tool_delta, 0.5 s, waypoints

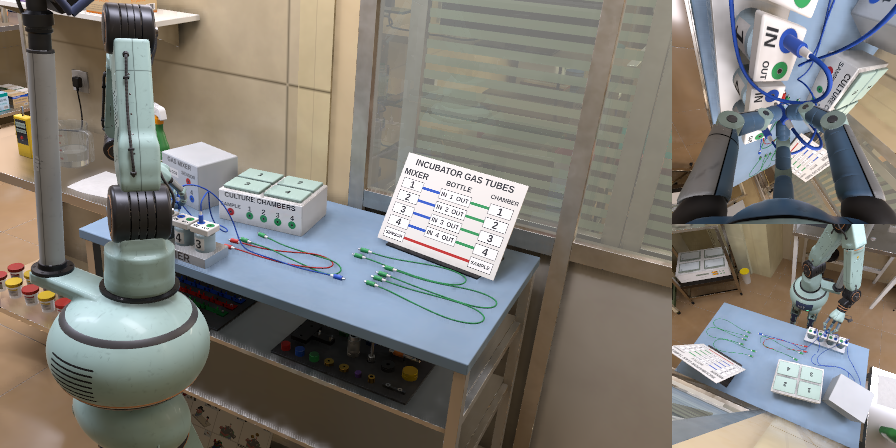R -392 748 1722, 43 79 43, 56 -61 56, 8, tips 0 -11 144, 11 5 145, -11 5 145. Base. Camera 897, 2 42 91, 100 -5 0

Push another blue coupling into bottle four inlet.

R501497512502499499499t500516491i476488483m525486482 B500500500
